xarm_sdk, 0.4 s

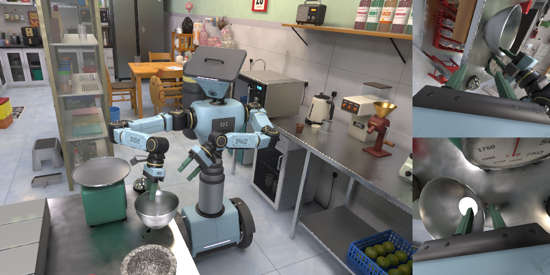R 439 -482 83, 28 -25 -93, -96 -17 -24, 36. L 389 -315 126, 16 -78 -61, 12 -60 79, 64. Camera 1404 -670 780, -84 37 -41, 38 92 4
right.set_servo_cartesian([438.9, -482.3, 82.8, -165.6, -16.4, -84.2])
right.set_gripper_position(276)
left.set_servo_cartesian([389.3, -314.6, 125.6, 127.3, -0.1, 11.3])
left.set_gripper_position(496)

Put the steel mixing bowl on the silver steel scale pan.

right.set_servo_cartesian([440.4, -483.0, 78.9, -165.5, -16.5, -84.1])
right.set_gripper_position(0)
left.set_servo_cartesian([389.2, -314.4, 125.5, 127.3, -0.1, 11.3])
